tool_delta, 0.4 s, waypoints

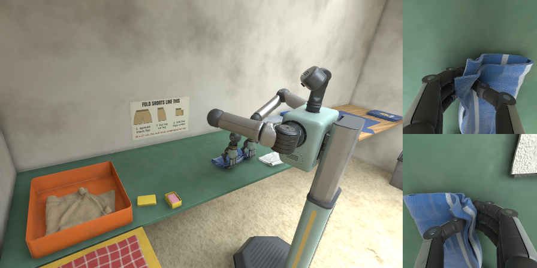R 391 811 1416, -9 99 10, 64 14 -75, 10, tips 0 -10 140, 23 14 144, 0 17 145, -23 14 144. L 236 811 1283, -9 99 10, -63 -14 76, 7, tips 0 9 140, 23 -14 144, 0 -16 145, -23 -15 144. Base. Camera 830, 3 42 91, 100 -7 0

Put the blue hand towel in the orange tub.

R501497502501500500490t500513494i500491498m500488497r500493498 L500504502500500500493t500488495i500508498m500510497r500509498 B499500500
